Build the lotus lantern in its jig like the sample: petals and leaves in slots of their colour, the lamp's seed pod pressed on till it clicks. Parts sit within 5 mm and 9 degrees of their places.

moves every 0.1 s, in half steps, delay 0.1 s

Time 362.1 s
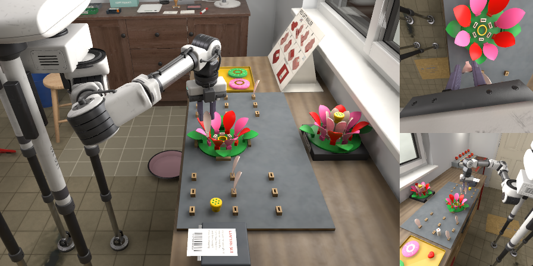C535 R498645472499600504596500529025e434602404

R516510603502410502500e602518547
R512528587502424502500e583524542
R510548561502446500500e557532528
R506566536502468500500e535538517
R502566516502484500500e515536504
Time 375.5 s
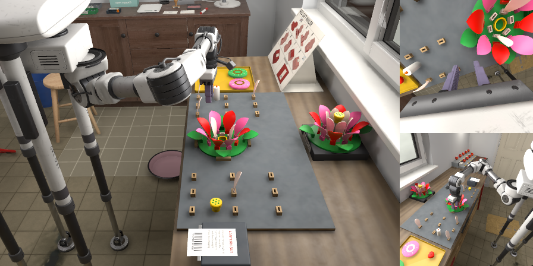C535 R500657523502600497483498401035e475596435

R466502566503482504500e532500552
R479504544500488502500
R489512522500494502500
R497520509
R498520500
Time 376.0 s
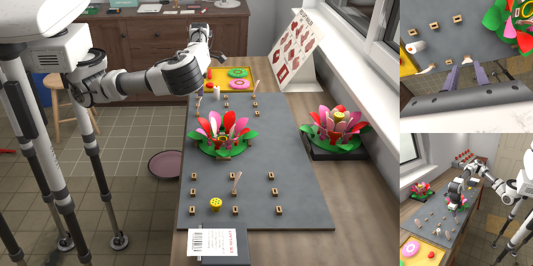C535 R494658535500600498495498400035e483596447

R500510500
hold
hold
hold
R500504500500500498506
R500510498
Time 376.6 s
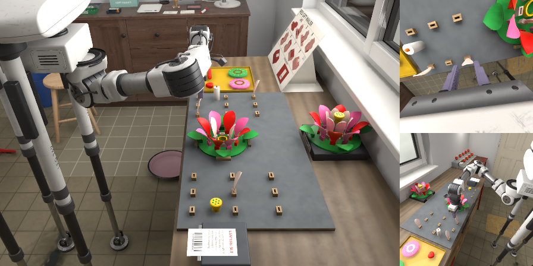C535 R494660535500600498495498400035e483598447

R500520498502498500500
R500530498502498500500
R500534498
R500532500
R500524500
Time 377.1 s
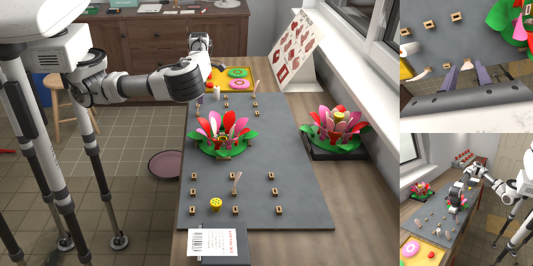C535 R494666535501600499496499400041e484601446

R500516500
hold
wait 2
R500500500500500500481
hold
hold
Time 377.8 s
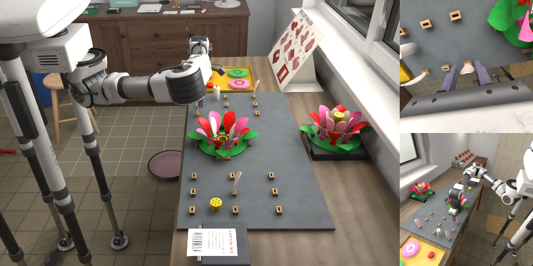C535 R494669535501600499496499400041e484603446

hold
hold
hold
R502496500
R500486500e496486501
R502466498500502500500
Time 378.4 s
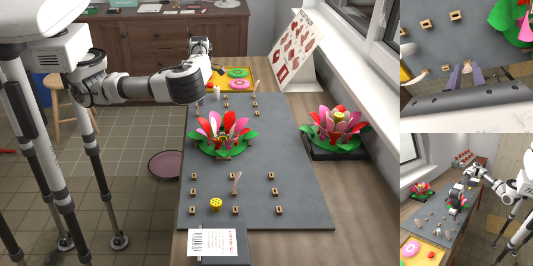C535 R494669535501600499496499400025e484602446

R501442494500504500500
R505422481500514500500
R511408464500528500500e465452471
R517410441500544498500e452454455
R522424420500560498500e450484439
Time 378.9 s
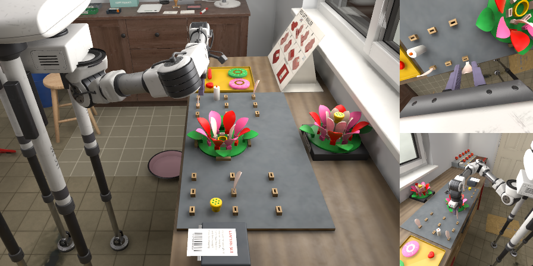C535 R495653531501600499486499401025e480594442

R527450403498574498500e447500433
R530474396498580498500e439494435
R530488394496580499500e434482441
R530496394496580499500e433482448
R532500394496580499500e436484455
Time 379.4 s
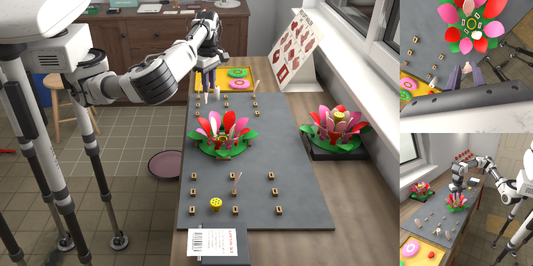C535 R502641507502600497430499429025e465590426

R532502396496580499500e440482463
R527504403496574499500e454500467
R523512413496566499500e471526468
R518528434498550500500e482532474
R513550455498532500500e489528481
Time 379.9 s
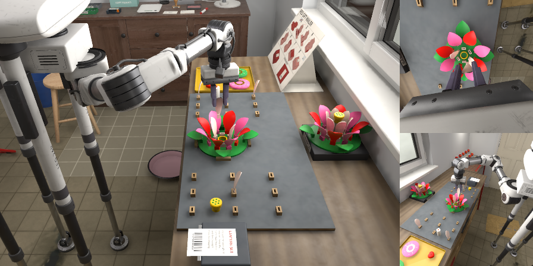C535 R509642482500600493401499488025e452590416

R506566477498518500500
R503574491
R502564500
R500546500
R500524500
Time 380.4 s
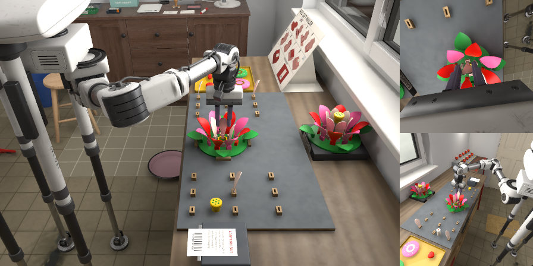C535 R511658475498600492400499505025e451598413

R500510500
hold
hold
hold
R499504506504500499500
R500510510508500497500
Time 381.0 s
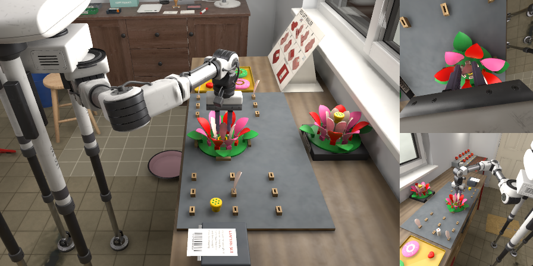C535 R511661476499600492400499504025e452600412

R501512508
R501510504504500499500
R500510502
R500512502
R500516502
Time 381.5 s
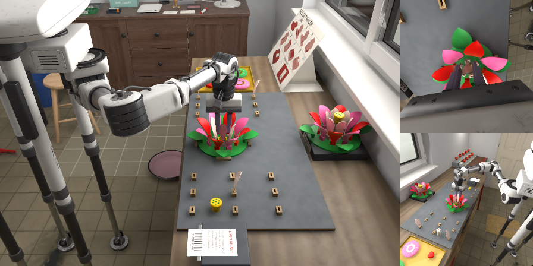C535 R511664477500600497400500504025e451603411

R500516502
R500512500
R500506500
hold
R500502500
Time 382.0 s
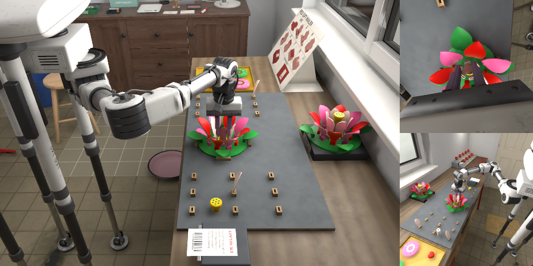C535 R511667477500600497400500504025e452605411

hold
hold
R500500500500500500510
hold
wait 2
R500498500e498488502
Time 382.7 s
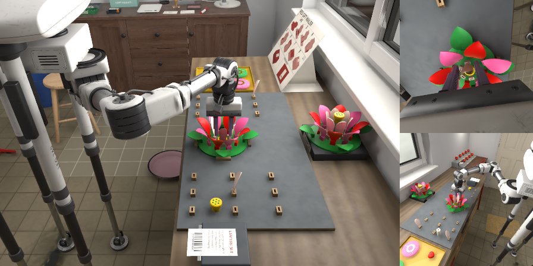C535 R511667477500600497400500504035e452605411

R500488500e498488502
R500474498e496484503
R500458500
R498448502
R498458510500494500500
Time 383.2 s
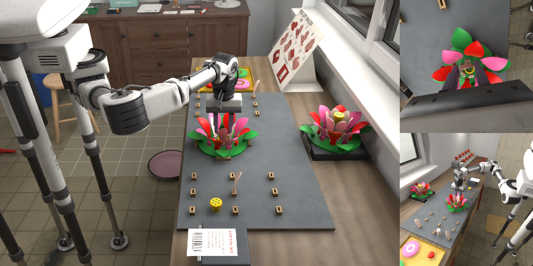C535 R511662477500600497400500504035e451601412

R495476523500488500500
R493492548500476500500
R489498573500466500500
R485502596500454500500e557498540
R481502610500448502500e567498550
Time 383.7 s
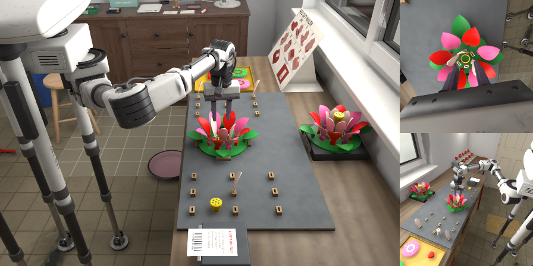C535 R510656486500600497401500489035e456599415

R480500617502444502500e572500562
R480500617502444502500e574506569
R482500616502444500500e570504574
R482500616502444500500e568504583
R482500616502444502500e565504589
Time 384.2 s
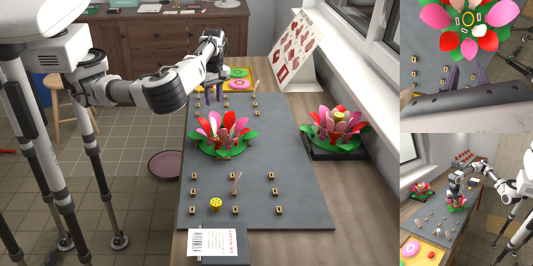C535 R505656515501600497417499444035e474599432

R480500617500444502500
R480500617500444502500
R479500615502444500500
R481500614502444500500e538506603
R481498612502446500500e531502607
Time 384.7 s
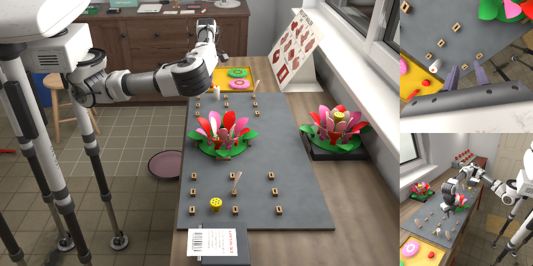C535 R500656545500600498455498411035e489602457

R483498600500452502500e523504598
R486500581500460502500e517508580
R492506554502472500500e508506553
R495512531502484500500e504508528
R498520512
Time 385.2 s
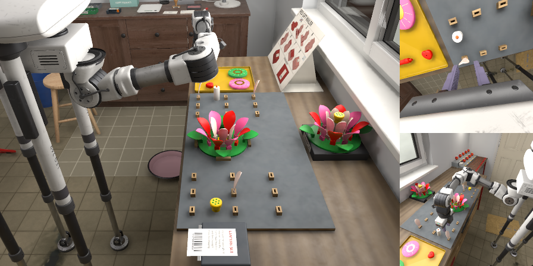C535 R496657569500600498493498400035e494603479

R499522504
R500516500
hold
hold
R500500500
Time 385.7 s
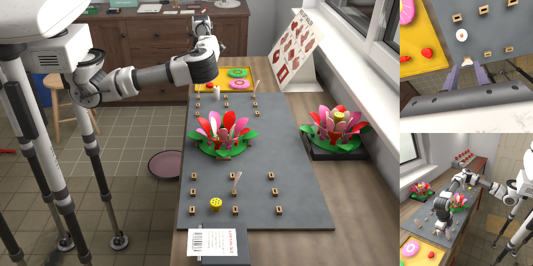C535 R495660570500600498495498400035e495605481

R500500500500500500506
R500504500
R500510500
R500520500
R500530500502500498500
R500534498
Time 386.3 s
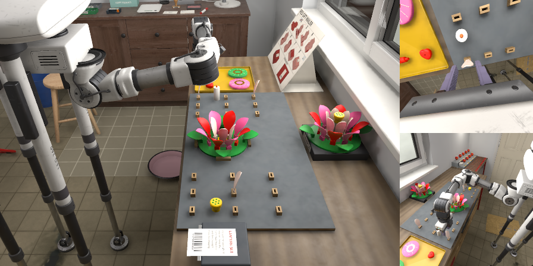C535 R495663570500600498496498400041e495606481

R500532498
R502524500
R500516500
hold
R500502500
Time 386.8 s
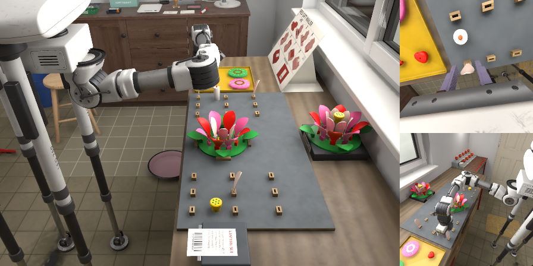C535 R495670570501600499496499400041e496610480

hold
hold
R500500500500500500480
hold
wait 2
R500498500
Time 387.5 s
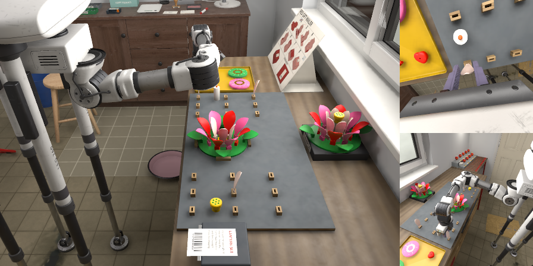C535 R495670570501600499496499400028e496610480

R500490500
R500476498
R501452494e495472495
R504432487500498500500e492462487
R511420468500492500500e487458472
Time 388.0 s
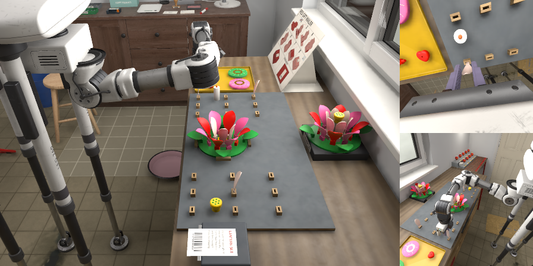C535 R495665570501600499496499400025e495607479

R520422446500488500500
R528438423500484498500
R532460406500482498500
R535480397500480498500e476504409
R537494397500480498500e471510407
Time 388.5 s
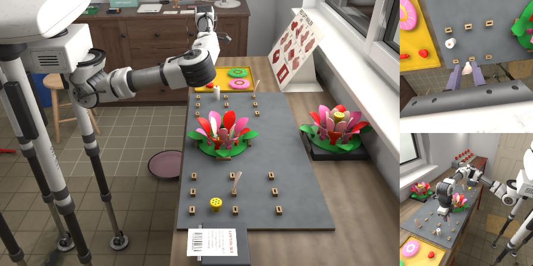C535 R501648554502600500506499400025e491601465

R538500395500480498500e466510410
R538502395500480498500
R538500395499478496500
R537500397499478496500
R537500397500480498500e454518426
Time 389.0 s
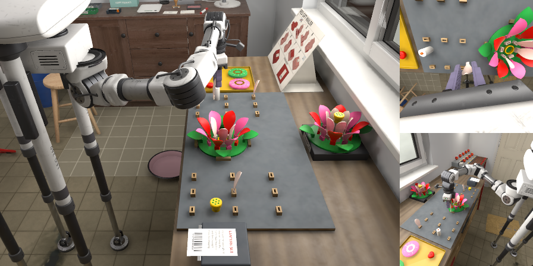C535 R511647527504600500525499403025e483605442

R537500397502480498500e451516431
R535502399502480498500e450512437
R534504408499482496500e447490446
R529516427499486496500e457488460
R520530446500490498500e471504472
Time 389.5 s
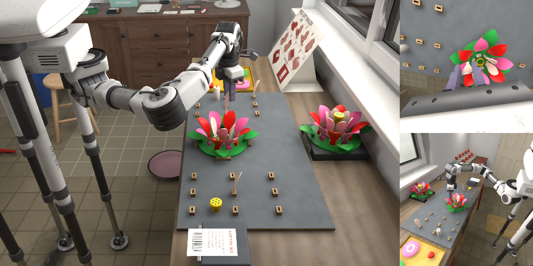C535 R520647502506600502542500409025e470608425

R511552470500494500500
R506562485
R502552498
R500534500
R498518500
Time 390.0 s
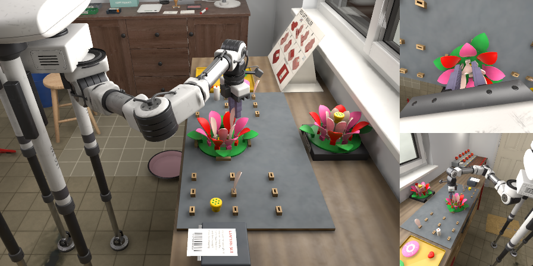C535 R523659494506600502546499411025e466613420

hold
hold
hold
R496504499
R491508495
R493510495
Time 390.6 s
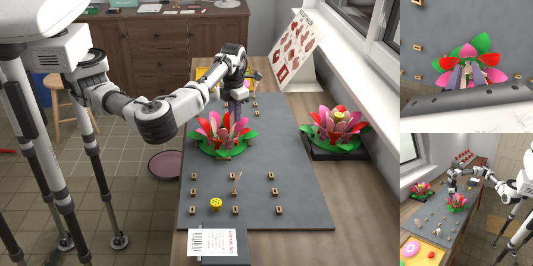C535 R522662494506600502546499411025e466614420

R498510498
R498512500
R498514500
R498516500
R500516500e500502500
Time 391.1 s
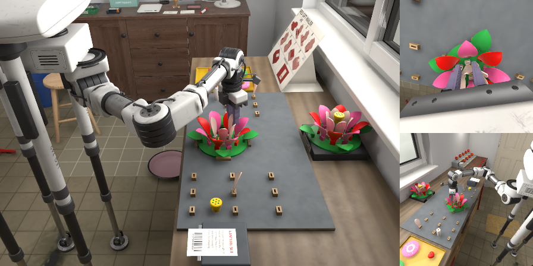C535 R521664493506600502546499411025e465616419

R500512500e498498498
R500506500
hold
hold
R502500500500500502510
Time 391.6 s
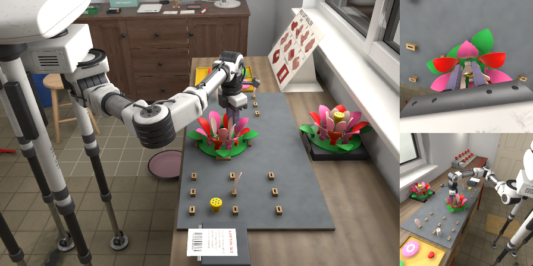C535 R521667493506600502546499411025e465617419

hold
R500500500
hold
hold
hold
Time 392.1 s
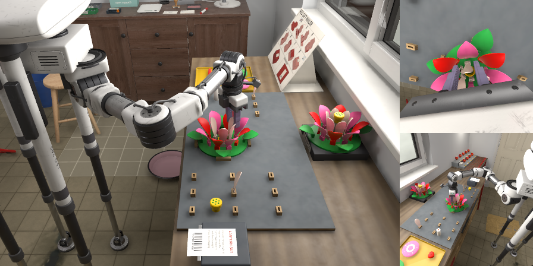C535 R521667493506600502546500411035e465617419

R500498500
R500488500
R500476500
R500458500
R500448502
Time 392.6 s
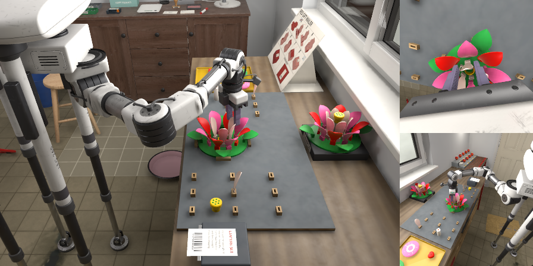C535 R521664493506600503546500411035e465616419

R503458508
R509476521500504500500
R521492541498508500500e534484533
R530498564498514500500e551484553
R540500587498518502500e564484573
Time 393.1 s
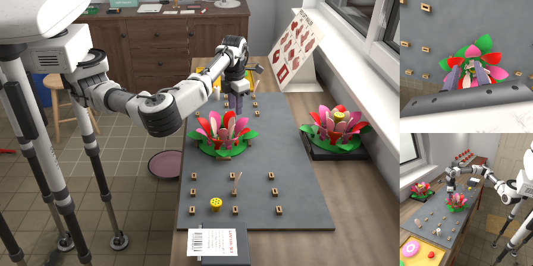C535 R524656499506600502543499410035e469611423

R546500598500520502500e568488587
R549500604500520502500e565488595
R549500606498522502500
R547500608498522502500
R547500606500522502500
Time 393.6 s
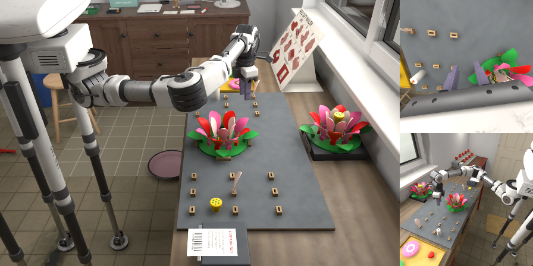C535 R536656525503600499525499403035e485608445

R549500606500522500500e540496615
R549500606500522500500e533494620
R549500608500522502500e524498626
R549500604500520502500e514502627
R545500592500518500500
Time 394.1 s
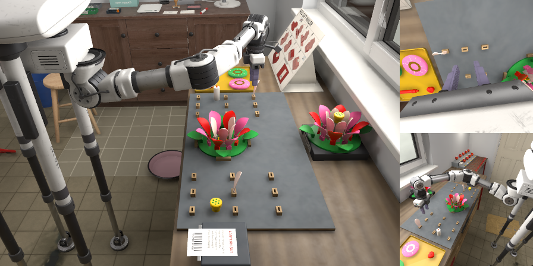C535 R548656552501600499506498400035e495607476

R538500577500516500500
R526506553500512500500
R515514532
R508520513
R505524503
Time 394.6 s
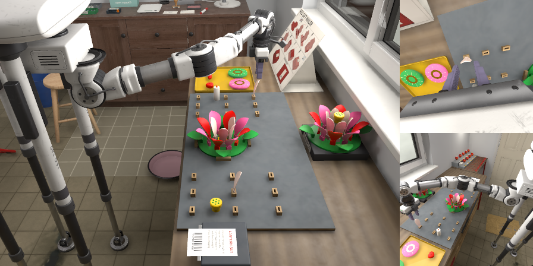C535 R555658567500600498496498400035e495609501

R502518498500502500500
hold
R500500500
hold
R500500500500500500506
R500504500
R502510500
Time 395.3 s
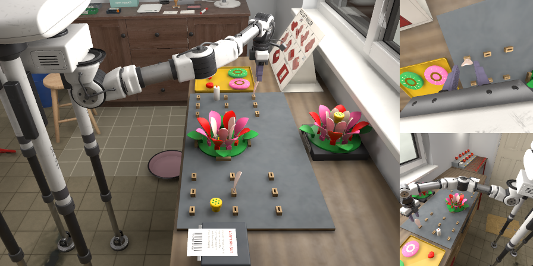C535 R555661568500600498495498400035e495611501

R502520500
R500528502502500498500
R500534502
R500532500e503510493
R500524500
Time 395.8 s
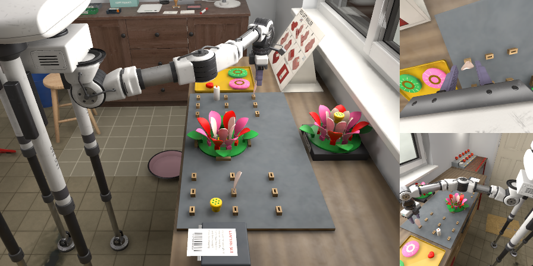C535 R555666568501600499495499400041e496614500

R500514500
R500508500
hold
hold
hold
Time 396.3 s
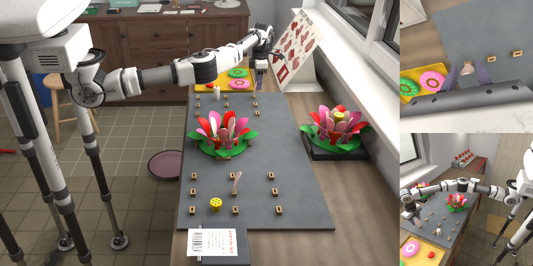C535 R555670568501600499495499400041e496615500

R500500500500500500481
hold
hold
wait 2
R500500500
R500494500
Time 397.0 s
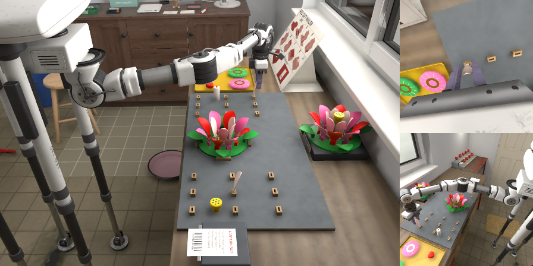C535 R555670568501600499495499400025e496615500

R500484500
R498464498500498500500
R495440495500496500500
R489420481500488500500
R478412465500476500500e495448454
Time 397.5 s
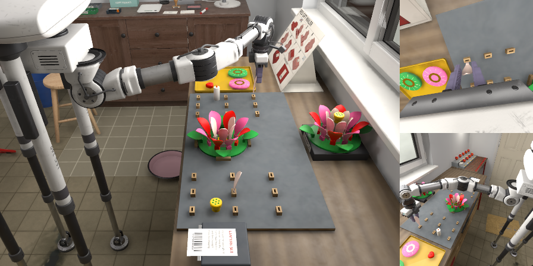C535 R555661567501600499497499400025e496612499

R465422443500462498500e496454420
R452442425500450498500e493468392
R444466412502442500500e491486380
R441486406502438500500e482496373
R439498406502436500500e477506380
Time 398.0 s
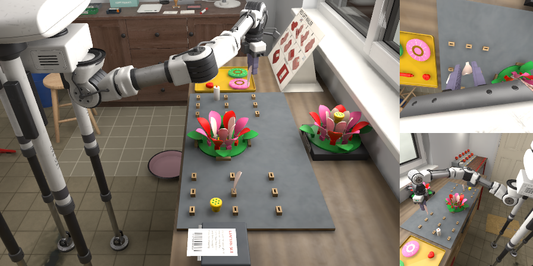C535 R544645550503600500537499407025e494603478

R439502406500434500500e470512385
R439502406502434500500e465516390
R437502405502436500500e457520391
R437502405502436500500e452520398
R439502406502436500500
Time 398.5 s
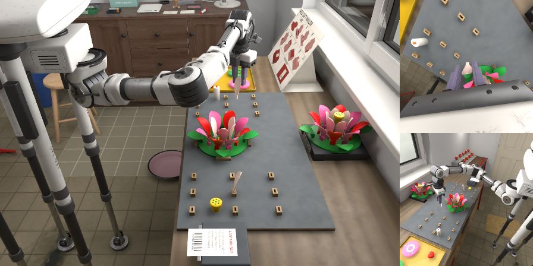C535 R528645526503600504581499442025e486605448

R441502408502438500500e439510410
R444504414502440502500e432496415
R450512427500448502500e441506430
R463528445500462502500e458526450
R478550465500476502500e472534466
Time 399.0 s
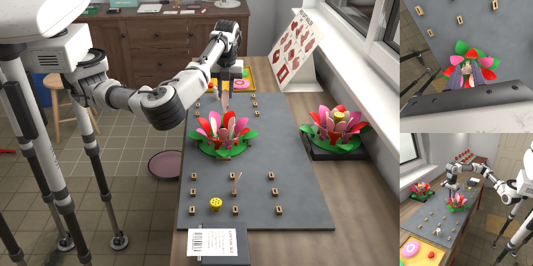C535 R514647504501600506599500489025e471608426

R491564481500488500500
R497562494
R500546500
R500526500
hold
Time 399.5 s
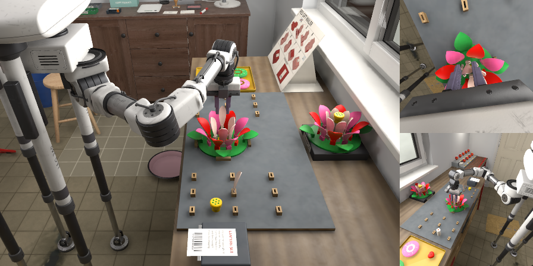C535 R512660501500600506600500497025e467617420

R500502500
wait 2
R499502496
R501506494500500498500
R501508492
R501506494500502498500
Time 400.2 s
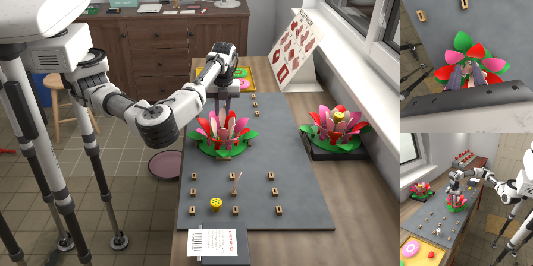C535 R512662500500600506600500496025e466618420

R499506496
R500510498
R500512498
R500514498
R500514498
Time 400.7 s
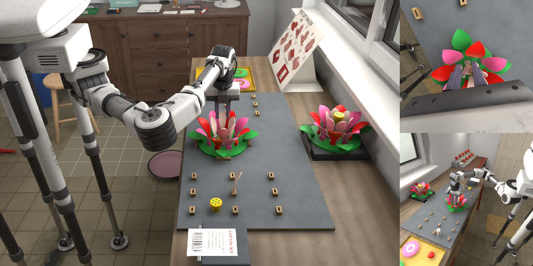C535 R512664499501600506600499496025e465619419

R500516500
R500512500
R500506500
R500502500
hold
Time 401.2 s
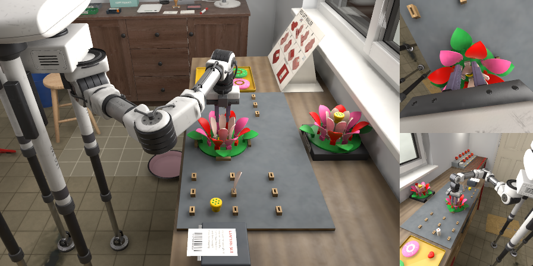C535 R512667499501600506600499496025e465621419

hold
hold
R500500500500500500510
hold
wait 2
R500494500
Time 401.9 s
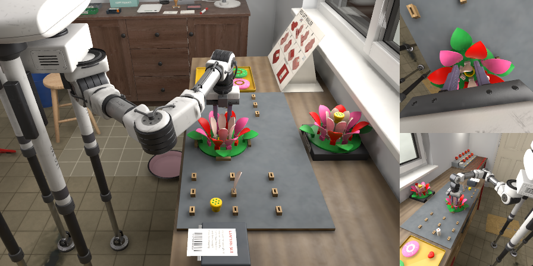C535 R512667499501600506600499496035e465621419

R500482500
R500462500e503470506
R500440500
R499434492500504500500
R501446478500512500500
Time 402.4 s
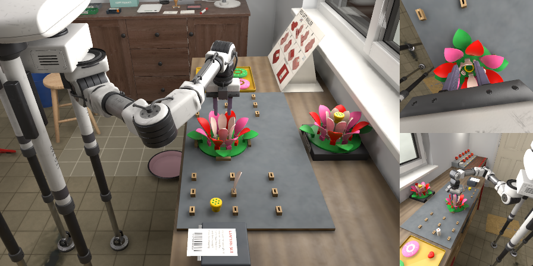C535 R512658499501600506600499495035e465616419

R505466455498528500500
R509484428498544500500
R509496403498558500500e441490461
R509500389498566502500e430488456
R510500383498570502500
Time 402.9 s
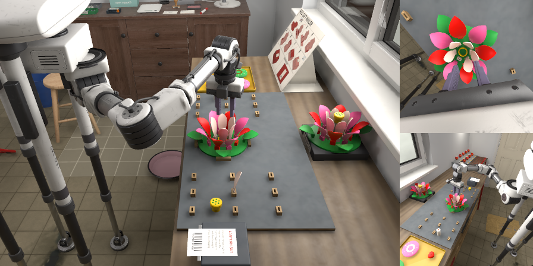C535 R514652482503600504592498461035e457612413

R510500381496570503500
R510500381496570503500e441492473
R510500381498572502500e446490478
R512500383498572500500e451490481
R510500383498570502500e459492486
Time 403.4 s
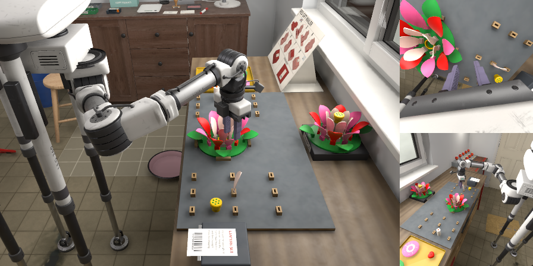C535 R517652451502600501551499414035e441610405

R509500389498566502500e466494489
R508502397498562502500e472494492
R508514420498548502500
R506530444498532502500
R504540471498518500500
